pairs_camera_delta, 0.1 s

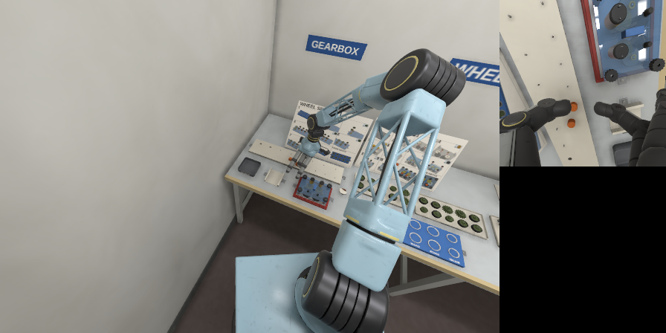R 310 -22 1119, -3 66 75, -67 54 -51, 36, tips 0 -31 158, 30 124 157, 0 29 160, -30 124 157. Base. Camera 930, 0 -63 -78

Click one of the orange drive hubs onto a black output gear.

position x=-20 y=-17 z=+34 rotation rx=+0.8 ry=-0.1 rz=-0.8 grip=-1 thumb thumb_x=+0 thumb_y=+0 thumb_z=+0 index index_x=+0 index_y=+0 index_z=+0 middle middle_x=+0 middle_y=+0 middle_z=+0 ring ring_x=+0 ring_y=+0 ring_z=+0 | base forward=+0 left=+0 turn_left=+0.0
